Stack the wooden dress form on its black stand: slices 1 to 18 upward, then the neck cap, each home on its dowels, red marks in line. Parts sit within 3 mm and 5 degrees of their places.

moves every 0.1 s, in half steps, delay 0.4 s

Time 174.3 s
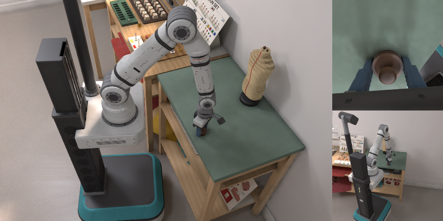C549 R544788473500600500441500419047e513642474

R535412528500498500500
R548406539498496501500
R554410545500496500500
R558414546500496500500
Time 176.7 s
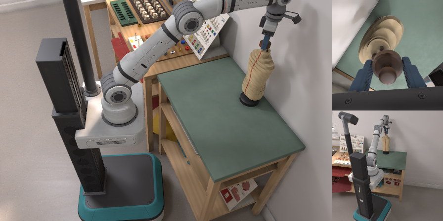C549 R610700527499600499458499409047e522653500

hold
R498506499
R500514500500498500500
R500518500
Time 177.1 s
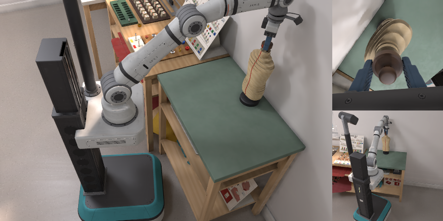C549 R611702527500600500459500409047e523654500

R500518500
R500514500
R501512502
hold
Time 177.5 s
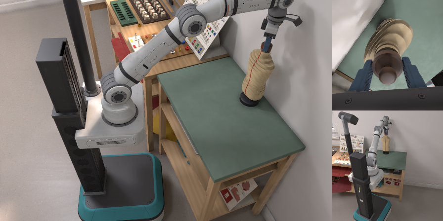C549 R611705527500600500459500409047e523654500

R500502500
hold
hold
R500502500500500500526
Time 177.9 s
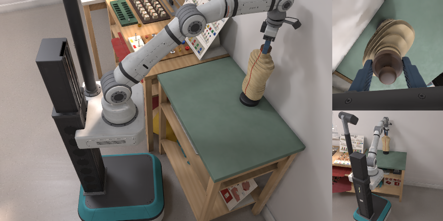C549 R611707527500600500459500409047e523654500

hold
hold
hold
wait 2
R500490500
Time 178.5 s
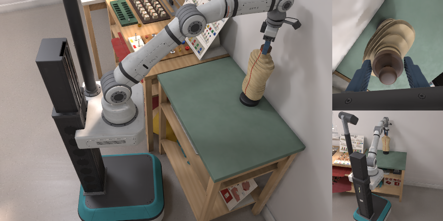C549 R611707528500600500459500409062e523654500

R500474500
R489456497
R473440491
R450442485
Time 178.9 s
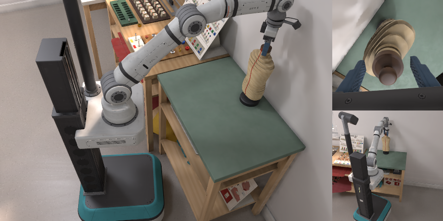C549 R611707528500600500459500409073e523654500

R428462479
R414482474
R410492473
R411498473
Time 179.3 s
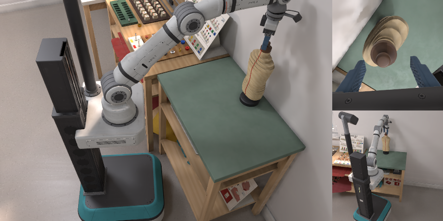C549 R606696526500600500459500409073e517648498

R416498473
R430498478
R452498484
R475500492
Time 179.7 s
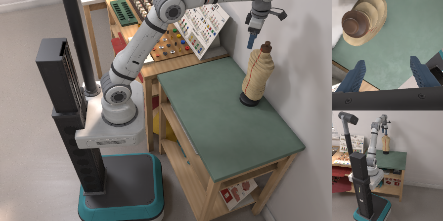C549 R587694520500600500459500409073e498632492

hold
R498500501
hold
hold
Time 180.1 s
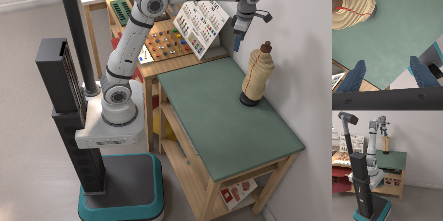C549 R576694516500600500459500409073e487627489

hold
hold
hold
hold
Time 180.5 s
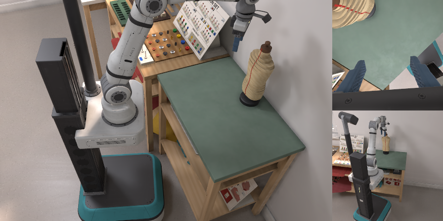C549 R575694516500600500459500409073e487627489

hold
hold
hold
hold
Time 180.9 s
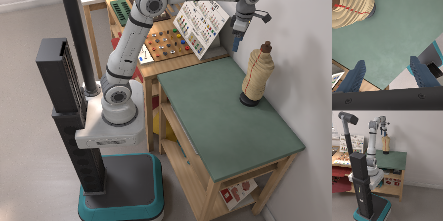C549 R575694516500600500459500409073e487627489

done
